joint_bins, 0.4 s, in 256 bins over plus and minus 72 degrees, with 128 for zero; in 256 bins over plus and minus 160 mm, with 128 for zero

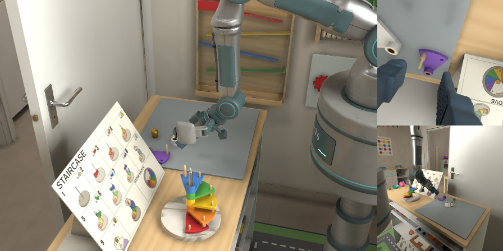R joints 21 65 119 8 -46 2, 543 -224 109, 57 -33 -75, 50 86 1, 46. Torso joints 391. Base. Camera 711 1055 1044, -12 -82 -56, -99 15 -1

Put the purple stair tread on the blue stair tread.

137 134 105 108 145 128 131 128 128 128 128
